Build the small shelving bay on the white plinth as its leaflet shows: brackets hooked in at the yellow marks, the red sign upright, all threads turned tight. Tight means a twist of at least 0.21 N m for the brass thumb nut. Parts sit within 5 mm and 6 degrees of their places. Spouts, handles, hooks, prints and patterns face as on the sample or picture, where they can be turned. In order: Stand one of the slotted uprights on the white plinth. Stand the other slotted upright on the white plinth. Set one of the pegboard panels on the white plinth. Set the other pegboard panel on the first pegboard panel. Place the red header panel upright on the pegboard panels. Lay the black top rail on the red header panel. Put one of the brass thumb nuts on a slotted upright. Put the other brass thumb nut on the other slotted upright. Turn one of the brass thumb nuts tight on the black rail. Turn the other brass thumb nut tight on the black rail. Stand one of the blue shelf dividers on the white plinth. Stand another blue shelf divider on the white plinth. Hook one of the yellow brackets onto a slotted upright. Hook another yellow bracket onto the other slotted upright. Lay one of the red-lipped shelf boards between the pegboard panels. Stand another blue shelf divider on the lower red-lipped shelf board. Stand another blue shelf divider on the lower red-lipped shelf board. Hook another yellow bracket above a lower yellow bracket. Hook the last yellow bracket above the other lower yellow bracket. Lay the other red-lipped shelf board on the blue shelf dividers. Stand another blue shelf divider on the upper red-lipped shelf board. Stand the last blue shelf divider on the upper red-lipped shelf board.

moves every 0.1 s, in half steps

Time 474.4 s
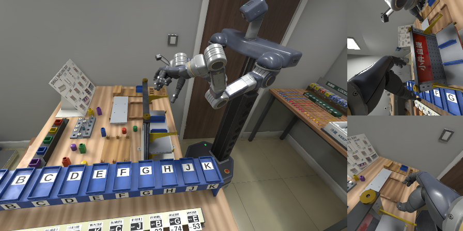C537 R487617480457590497483495598058t515514624i524587626m506586625r490540565l479539559e580604485 L501585400455581463567503426092t515507624i524400625m506400625r490460565l479461560e567603432

R503516522t501507499i500493499m500492499r500500499l500500499 L480452519501482496500
R504508512t500493500i500497500m500498500r500500501l500500501 L491476509
R503504506t500496500i500498500m500499500
Rr500500501
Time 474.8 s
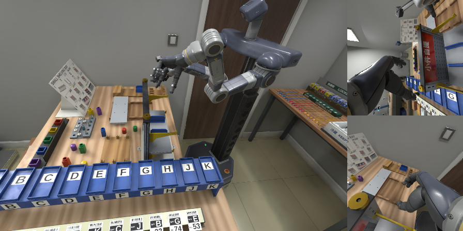C537 R488619482457590497483495598053t515514624i523582626m506582625r490540565l478539559e581606486 L499579402460583460573502431092t515507624i524399625m506400625r490460565l479461560e565597433

hold
hold
B503494500
B508483499
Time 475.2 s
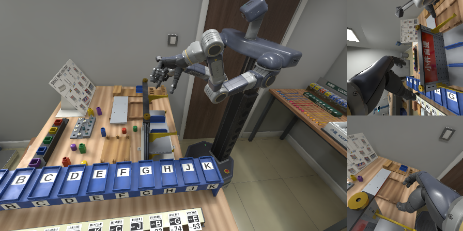C537 R488619483457590497483495598056t515511624i523582626m506582625r490540566l478540559e580606486 L499579402459582461572503431092t515507624i524399625m506400625r490460565l479461560e565597434

B513471499
B517461498
B521453498
B524447497
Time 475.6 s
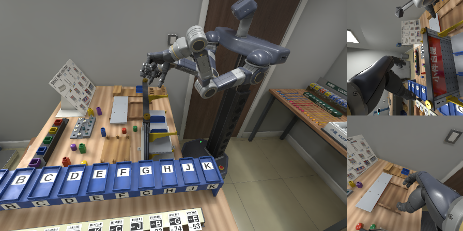C537 R473619495457590498484495599056t515511624i523582626m506582625r490540566l478540559e566606497 L484579414459582461572503431092t515507624i524399625m506400625r490460565l479461560e551597445

B526443497
B526443497
B525445498
B523449498
